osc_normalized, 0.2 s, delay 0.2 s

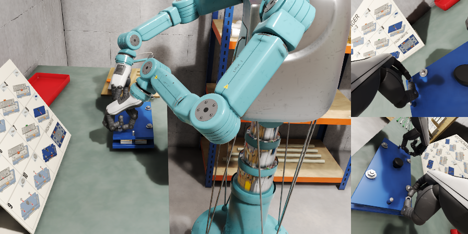R 515 15 62, 0 0 -100, 23 97 0, 1, tips 17 34 107, 19 55 107, 7 45 63. L 473 206 62, 0 0 -100, -93 -37 0, 2, tips 18 -34 106, 18 -58 108, 7 -45 63. Base. Camera 233 1105 635, 7 -87 -49, -99 -11 5

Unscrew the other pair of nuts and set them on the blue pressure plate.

[0.005, 0.001, -0.009, 0.000, 0.000, 0.000, 1.00, 0.000, 0.000, 0.000, 0.000, 0.000, 0.000, 0.000, 0.000, 0.000, -0.001, 0.003, -0.009, 0.000, 0.000, 0.000, 1.00, 0.000, 0.000, 0.000, 0.000, 0.000, 0.000, 0.000, 0.000, 0.000, 0.000, 0.000, 0.000]
